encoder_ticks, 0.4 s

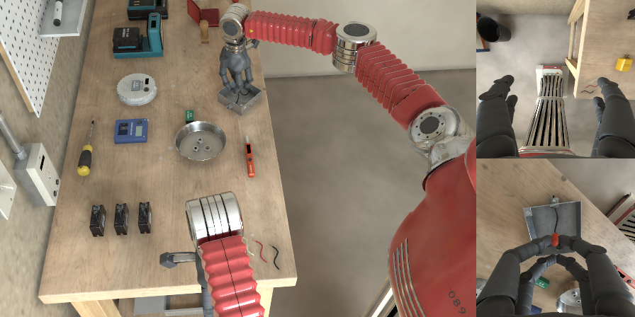R joints 47 79 -47 55 -96 85 24, 383 -758 75, -1 0 -100, -63 77 0, 5, tips 19 -11 144, 18 10 145, -18 5 145, -18 -4 146. L joints 98 10 -84 88 -83 98 -11, 469 -39 249, 0 0 -100, 0 -100 0, 126, tips 18 74 147, 18 -74 147, -18 -74 147, -18 74 147. Torso joints 505. Camera 468 302 1055, -6 -62 -78, -100 8 1
2585,2943,1513,2673,953,3014,2323,5,19,-11,144,18,10,145,-18,5,145,-18,-4,146,3167,2159,1098,3050,1098,3161,1924,126,18,74,147,18,-74,147,-18,-74,147,-18,74,147,505

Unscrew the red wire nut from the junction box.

2533,2990,1506,2735,1005,2980,1759,0,18,12,131,18,-24,123,-18,-31,119,-18,33,118,3167,2158,1098,3048,1098,3161,1924,126,18,74,147,18,-74,147,-18,-74,147,-18,74,147,505
